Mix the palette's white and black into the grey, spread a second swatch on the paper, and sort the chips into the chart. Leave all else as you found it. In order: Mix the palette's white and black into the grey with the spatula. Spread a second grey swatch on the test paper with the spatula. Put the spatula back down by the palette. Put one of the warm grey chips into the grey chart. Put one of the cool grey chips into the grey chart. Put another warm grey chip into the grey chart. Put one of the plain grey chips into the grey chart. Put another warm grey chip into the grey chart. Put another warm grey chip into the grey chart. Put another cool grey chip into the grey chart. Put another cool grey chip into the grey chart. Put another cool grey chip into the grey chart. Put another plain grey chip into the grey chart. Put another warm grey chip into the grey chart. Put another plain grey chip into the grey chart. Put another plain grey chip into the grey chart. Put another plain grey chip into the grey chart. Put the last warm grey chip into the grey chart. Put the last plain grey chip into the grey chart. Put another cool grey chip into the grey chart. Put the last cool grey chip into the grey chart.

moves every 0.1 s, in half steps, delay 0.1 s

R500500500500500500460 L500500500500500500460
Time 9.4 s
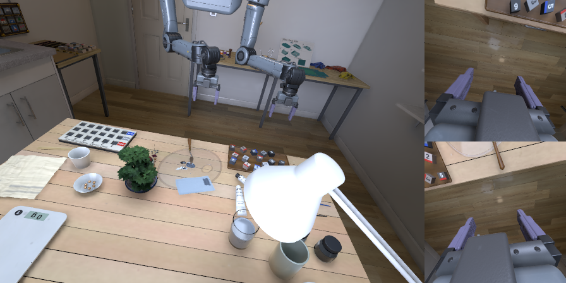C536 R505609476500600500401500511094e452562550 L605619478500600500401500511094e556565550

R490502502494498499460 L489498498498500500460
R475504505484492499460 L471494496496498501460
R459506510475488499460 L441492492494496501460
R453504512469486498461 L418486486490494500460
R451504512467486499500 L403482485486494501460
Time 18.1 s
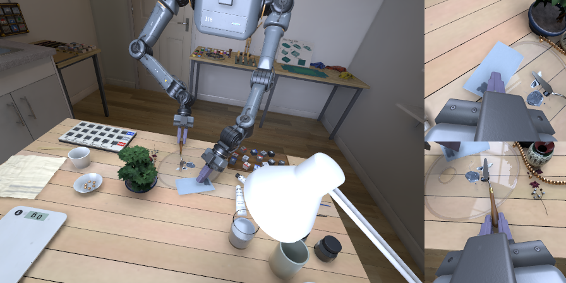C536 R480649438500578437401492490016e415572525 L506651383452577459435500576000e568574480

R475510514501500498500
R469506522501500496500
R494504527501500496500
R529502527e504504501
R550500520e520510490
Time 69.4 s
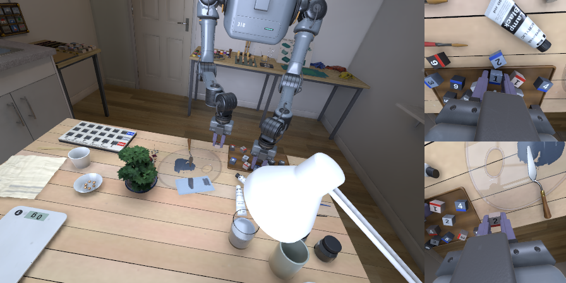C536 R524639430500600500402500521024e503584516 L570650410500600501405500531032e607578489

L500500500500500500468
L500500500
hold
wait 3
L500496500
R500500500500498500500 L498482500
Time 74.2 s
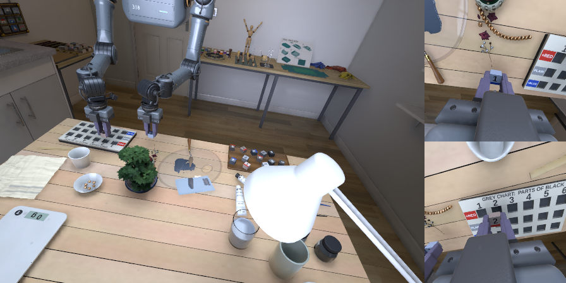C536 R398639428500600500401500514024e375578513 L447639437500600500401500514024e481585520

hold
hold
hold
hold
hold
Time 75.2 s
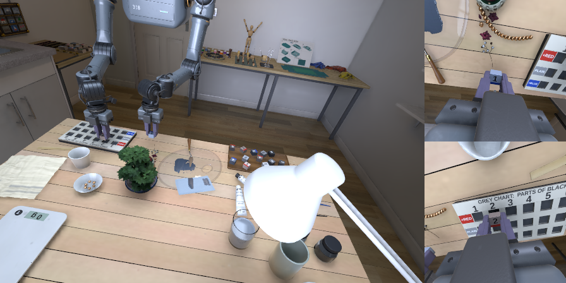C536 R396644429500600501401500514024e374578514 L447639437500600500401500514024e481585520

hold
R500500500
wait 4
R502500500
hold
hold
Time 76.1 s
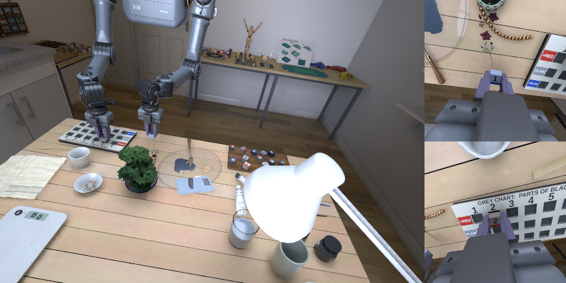C536 R397646429500600500401500514024e373578513 L448639437500600500401500514024e481585520

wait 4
R500504500
R500510500
R500512500
R500510500
R500506500
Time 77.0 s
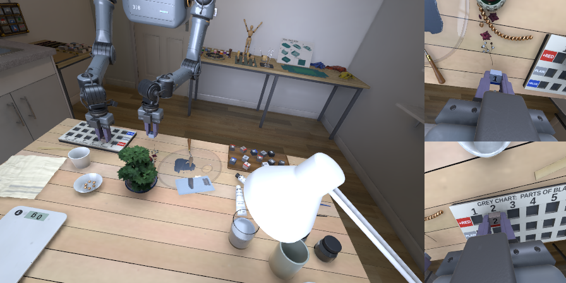C536 R397648429500600501401500514024e373578513 L448639437500600500401500514024e481585520

hold
hold
R500500500500500500510
R500500500500500500508
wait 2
R500498500
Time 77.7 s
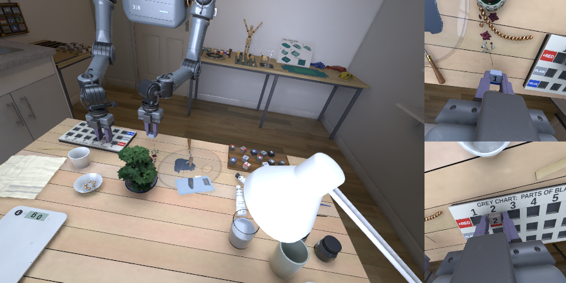C536 R397648429500600500401500514032e373578513 L448639437500600500401500514024e481585520

R500484500
R500474500
R500480500
R500494500 Le495498493
hold
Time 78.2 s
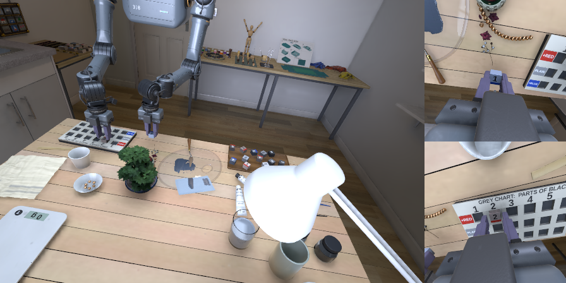C536 R397644429500600500401500514032e373579514 L448639437500600500401500514024e481585520

Le489494486
hold
Le490494482
Le490492478
Le491492477
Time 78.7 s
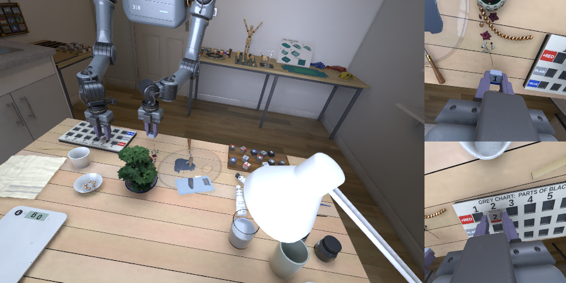C536 R397644429500600500401500514032e373578514 L447639437500600500401500514024e479584516

Le491490477
Le493490475
Le493490475
R500498500500502500506 L498500500e493490475
R490482500500510500500 L485500505
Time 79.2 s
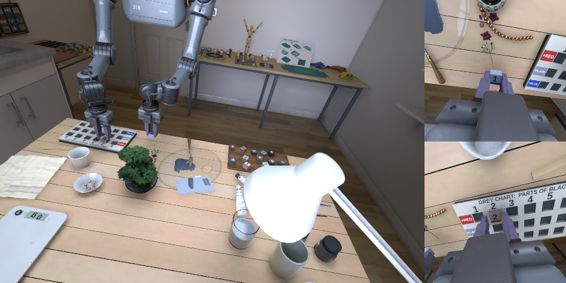C536 R397644428500600500401500514032e373578514 L448639437500600500401500514024e477581510

R476468503500520500500 L469500510
R451474508500526500500 L445500519
R427490510500526500500 L425500525
R410500509500526500500 L412500527
R406500508500526500500 L408500530
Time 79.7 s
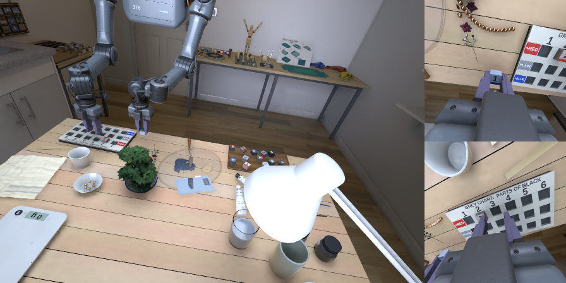C536 R381639430500600500407500537038e371581519 L431639442500600500401500514024e473580509

R410500509500524500500 L410500530
R418500510500524502500 L416502529e479488484
R438500506500526502500 L435508521e487486476
R460500504500526500500 L458518512
R482500501500526500500 L483526505
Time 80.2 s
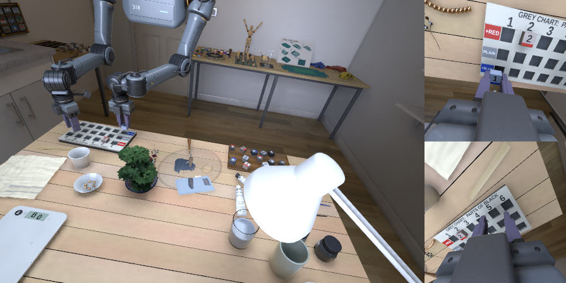C536 R362639432500600500417500556038e366582521 L412641448500600500401500514024e469578506

R496500503500524500500 L498530502
R500500500500516500500 L502520500
hold
hold
hold
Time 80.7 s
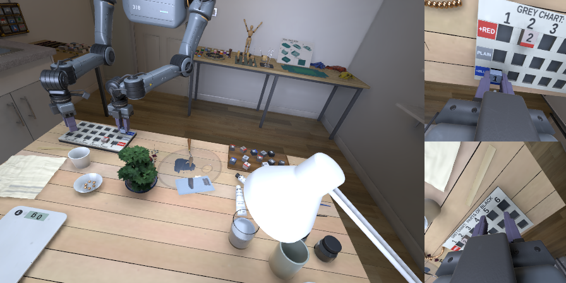C536 R361639432500600501427500568038e366582522 L410646449500600500401500514024e471577503

hold
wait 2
L500504500
L500510500
L500512500
L500510500
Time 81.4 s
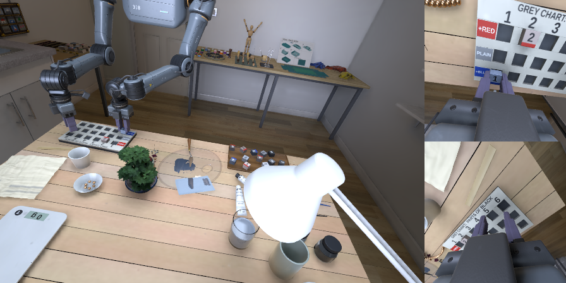C536 R361639432500600501427500568038e366582522 L410647449500600500401500514024e471577502

L500508500
hold
L500500500
hold
L500500500500500500510
L500500500500500500508
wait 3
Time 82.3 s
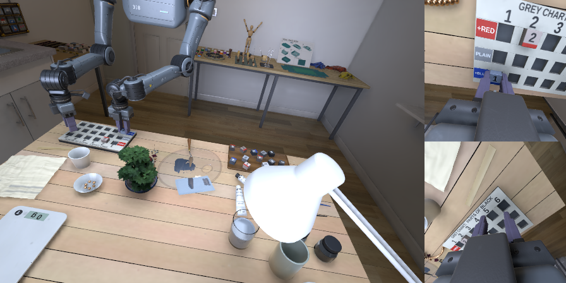C536 R361639432500600501427500568038e366582522 L410648449500600500401500514024e472577502

hold
L500498500
R500500500500502500500 L500484500
R500500500500504500500 L498472500
L498480500e490508520
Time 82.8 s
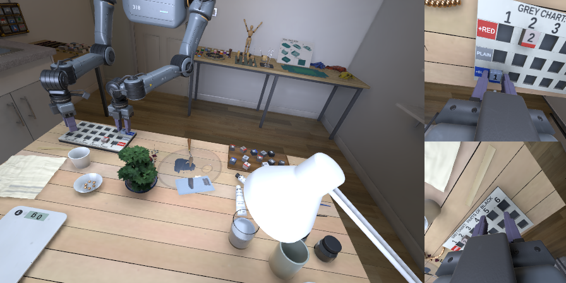C536 R361639432500600501427500569038e366582522 L410646449500600500401500514032e471577503

Le495512527
Le499512529
Le501512526
Le503510524
Le502510522
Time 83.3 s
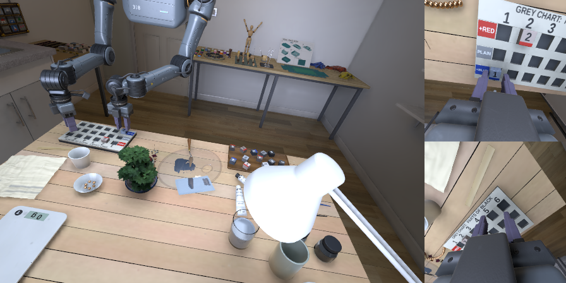C536 R361639432500600501428500569038e366582522 L410644449500600501401500514032e470580509

Le502508520
R502500502500502500500 L502496500500502500506
R518500507500504500500 L512480500500506500500
R535500514500504500500 L528468497498512500500e509510525
R561500523500506500500 L554478496498516500500e521514533
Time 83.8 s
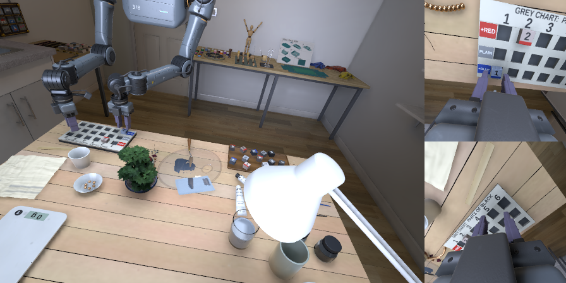C536 R364639433500600500429500570038e367583523 L412641449499600500402499518033e470581514

R581502531500506500500 L578494493500516498500e528516529
R594502535500506500500 L592500490502516498500e528514527
R594500535500506500500 L596500489500516500500e526510528
R594500535500506500500 L594500490500514500500e523508526
R595500537500506500500 L596500489500514500500e518508521
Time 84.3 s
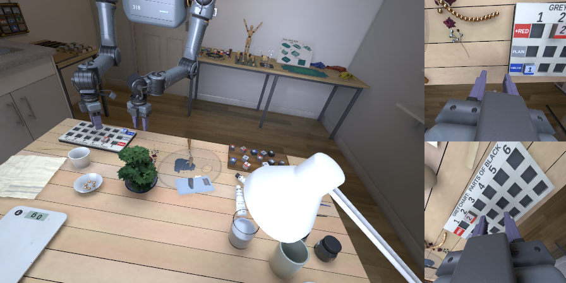C536 R387639442500600500433500574038e372585531 L435639446499600500405499533038e477585523

R597500536500506500500 L596500489500516500500
R596500534500506498500 L594500490500516498500
R590500535502506498500 L589500489500516498500
R584500533502506500500 L582500490500516500500
R563500522500506500500 L560500494500514500500
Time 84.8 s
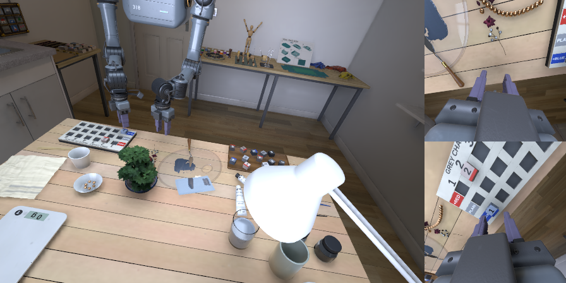C536 R415639453500600501438499579038e377586535 L463639443499600500412499548038e481587527

R538500515500506500500 L538500495500514498500
R516500509 L516500497
L504500499500502500500
L500500500
hold
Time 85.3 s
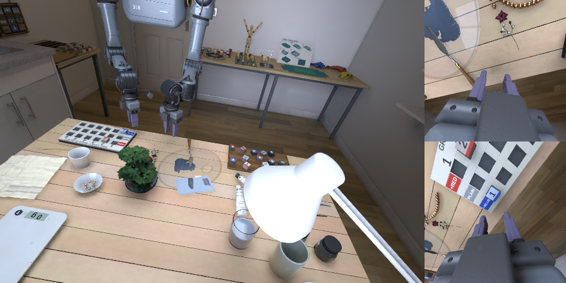C536 R421639455500600501441499580038e378586535 L468639443500600500416500554038e481587527

hold
B500504500
B500511500
B500519500
B500527500
B500535500
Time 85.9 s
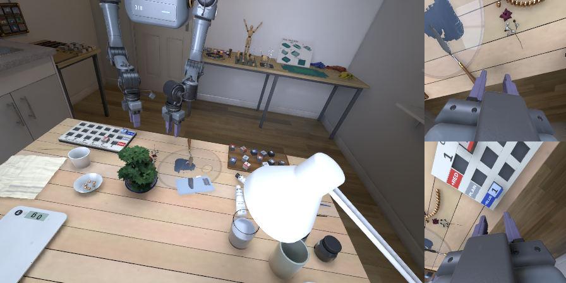C536 R424639455500600501440499580038e383586534 L472639442500600500416500554038e486587527

R504500499 B500541500
B500546500
B500552500
B500557500
B500561500
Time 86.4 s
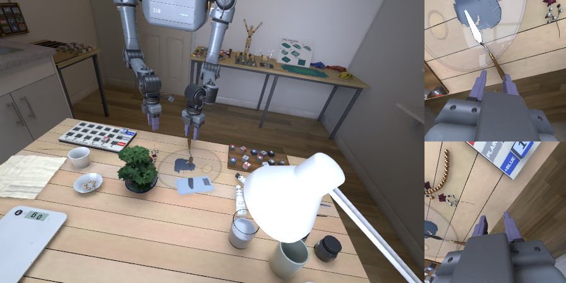C536 R448639452500600501440499580038e406586532 L496639440500600500416500554038e509587524

B500564500
B500567500
B500569499
B500569499
B500569500
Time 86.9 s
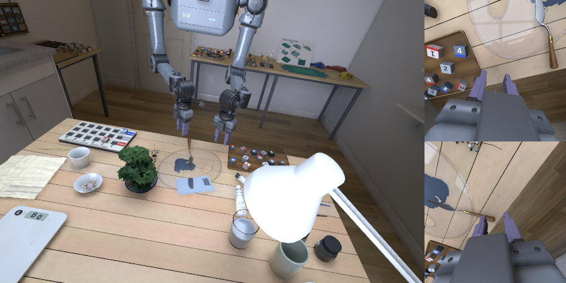C536 R485639448500600501441499580038e443586528 L533639436500600500416500554038e546587521

B500568500
B500566500
B500563500
B501559500
B501555500
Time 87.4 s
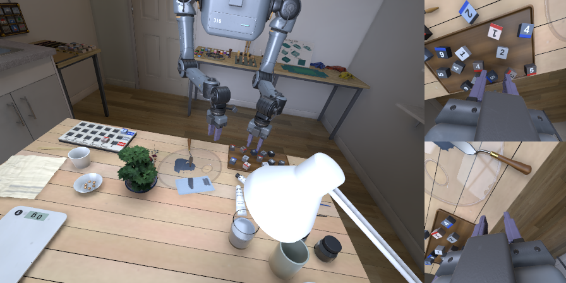C536 R523639445500600501441500580038e480586525 L570639433500600500416500554038e583587517

B500550500
B500545500
B500539500
B500531500
B500524500
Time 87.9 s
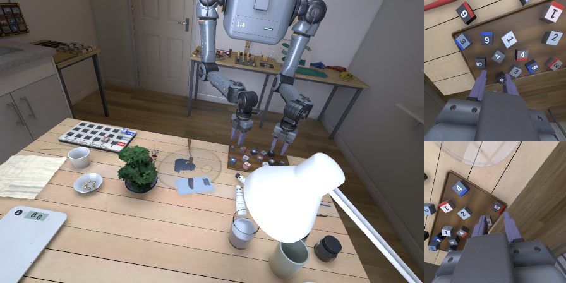C536 R550639442500600501441500580038e507586522 L597639430500600500416500554038e610587514

B500517500
B500509500
hold
hold
hold
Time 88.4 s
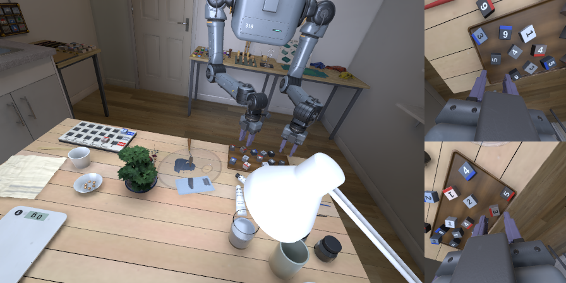C536 R558639441500600501441499580038e515586521 L605639429500600500416500554038e618587513

hold
hold
hold
hold
hold
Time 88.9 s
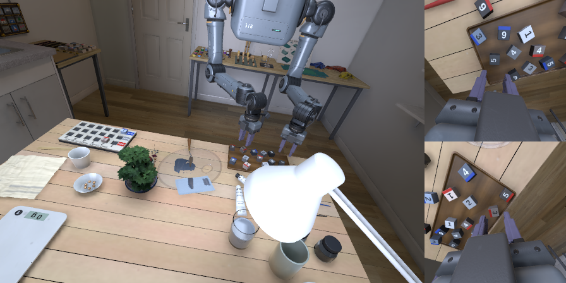C536 R557639441500600501441499580038e515586521 L605639429500600500416500554038e618587513

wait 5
R498500500
hold
hold
hold
R502514500
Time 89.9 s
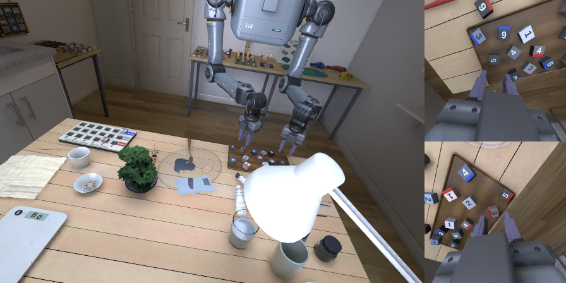C536 R557639441500600501441499580038e515586521 L605639429500600500416500554038e618587513

R504528499500498500500
R506536499
R506538499
R502534500
R500526500
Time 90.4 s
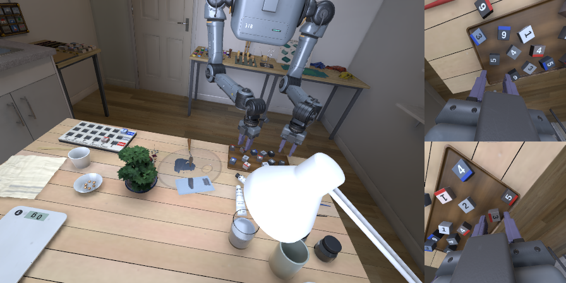C536 R558647441500600501440499580038e515586520 L605639429500600500416500554038e618587513

R500514500
hold
hold
R500500500500500500462
hold
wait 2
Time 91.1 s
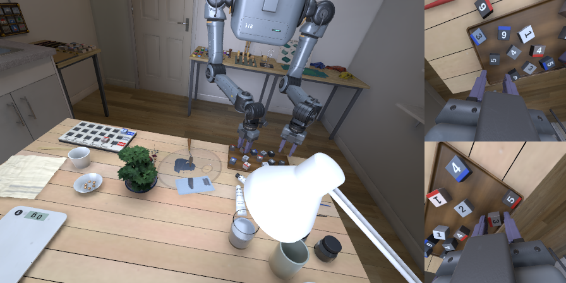C536 R558650441500600501440499580038e515585520 L605639429500600500416500554038e618587513

hold
hold
hold
hold
R500496500
R500484500
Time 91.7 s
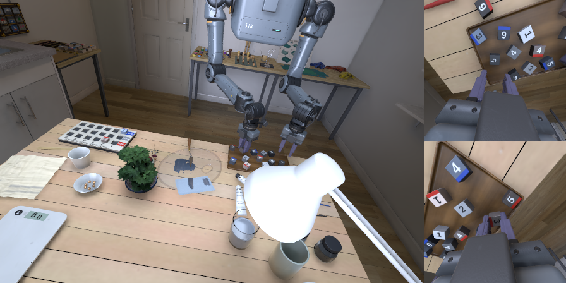C536 R558650441500600501440499580024e515585520 L605639429500600500416500554038e618587513

R498470500 L498500500
R494458499 L485500499
R484452501500498500500 L469500496
R460466504500486500500 L446500492
R436484508500474500500 L425500492
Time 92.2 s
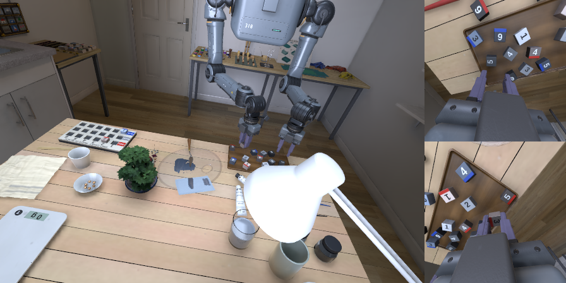C536 R556641441500600500439500579024e514586521 L601639428500600500416500554038e618587513

R416496510500470502500 L413500493
R408500510500470502500 L409500491
R404500509500468500500 L406500490
R406500508500468500500 L408500490
R412500509500470502500 L413500493
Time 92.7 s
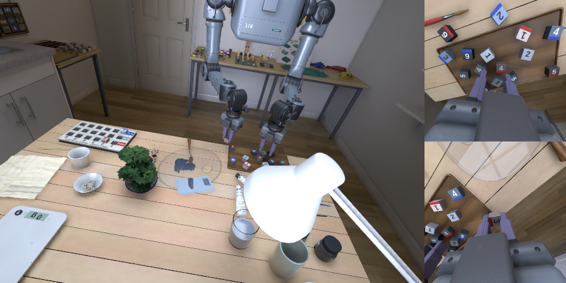C536 R534639443500600500420500560024e509588530 L578639426500600500416500554038e615584505

R420500510500470502500 L423498493
R440500508500470500500 L442498493
R464500505500472500500 L465500497
R486500501500482500500 L485500499
hold
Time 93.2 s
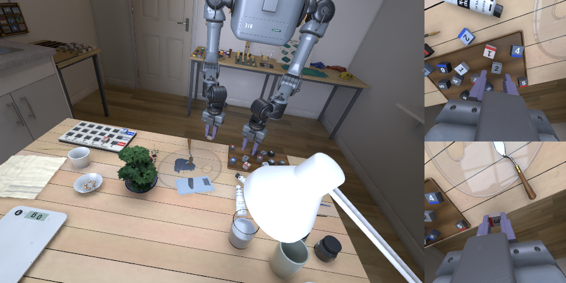C536 R515639446500600500406500534024e509588535 L559639424500600500416500554038e609581497

hold
R498500500
hold
R500500500
hold
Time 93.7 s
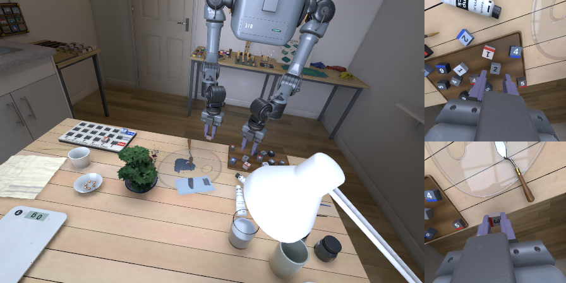C536 R514639446500600500405500532024e509588535 L559639424500600500416500554038e609581496

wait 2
L500514500500498500500
L500528500
L500536500500498500500
L500538500500498500500
L500534500
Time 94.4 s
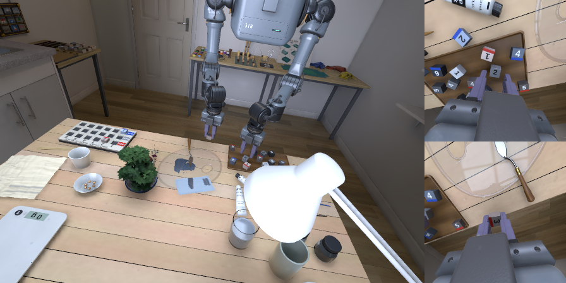C536 R515639446500600500405500532024e509588535 L559644424500600500415500553038e610580495

L500526500
L500514500
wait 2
L500500500500500500462
L500500500
hold
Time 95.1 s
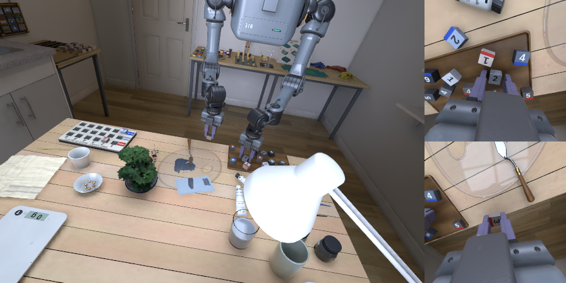C536 R514639446500600500405500532024e509588535 L559650424500600500415500552038e611580494

hold
hold
hold
R500500500500496500500 L500496500
R500500500500472500500 L500480500
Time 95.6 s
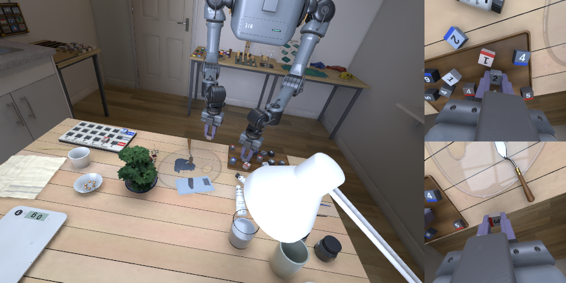C536 R515639446500600500405500532024e509588535 L559650424500600500415500552024e611580494

R502500498500448502500 L502464500
R509500486500448502500 L512454500
R523500471500458500500 L528454499500498500500
R541500451502462500500 L558470497500494500500
R554500434500462500500 L587490495500488500500
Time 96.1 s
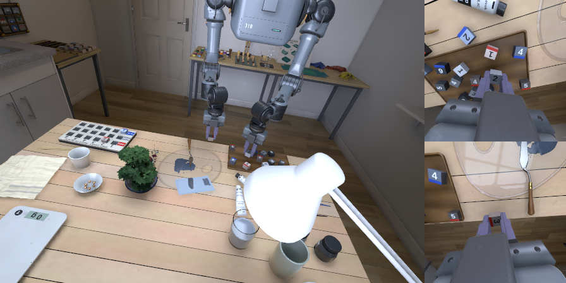C536 R517639443499600500400499495024e509588531 L562640424500600500415500552024e610581497

R563498424500464498500 L600500492500486500500
R565498424500464498500 L597500493502484498500
R561498425500462500500 L575500496502484498500
R554500430498464500500 L546500497500486500500
R541500449498464498500 L522502500500486500500
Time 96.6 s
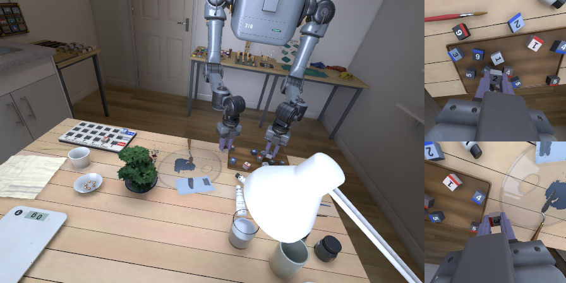C536 R535639421499600501410499456024e512580503 L587639422500600501408500539024e617585505

R526500468500460498500 L506502501500484500500
R511500486500450500500 L498500500500484500500
R501500496500440500500e491488477 L498500500500486500500
R498500500500436500500 L500500500500486500500
R498498500500436500500 L500500500500484500500
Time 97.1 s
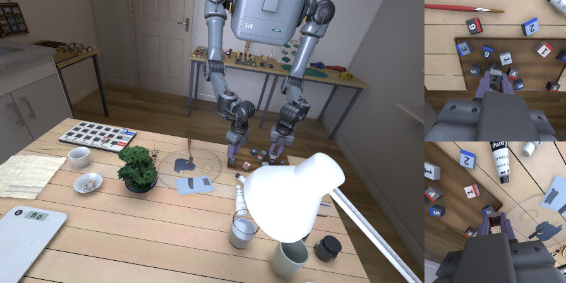C536 R540639414499600500436499423024e512576496 L589639422500600500404499527024e617585506

R500500500500434500500 L500500500500486500500
R502500500502438500500 L500500500500486500500
R500500500502464500500
R500500500500488500500 L500500500
hold
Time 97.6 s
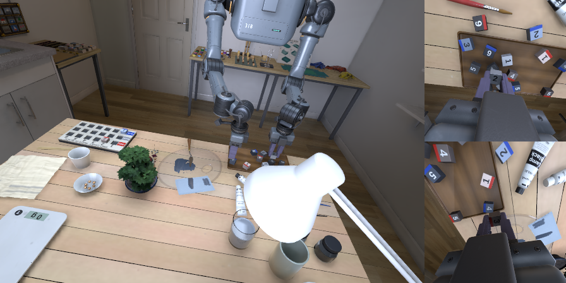C536 R540639414500600500485500401024e510573491 L589639422499600500401499514024e618585506

hold
hold
B500496500
B500490500
B500482500
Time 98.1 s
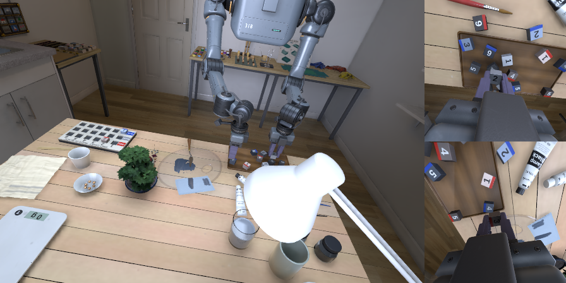C536 R540639414500600500486500401024e509573491 L589639422500600500401500514024e617585506

B500475500
B500469499
B500463499
B500457499
B500451500
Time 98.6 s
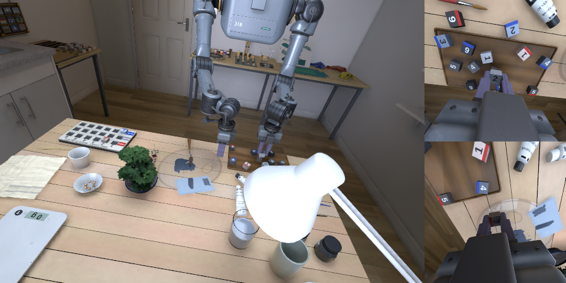C536 R522639416500600500486500401024e489573493 L571639424499600500401499515024e597585508

B500446500
B500443499
B500439499
B500436499
B500433499
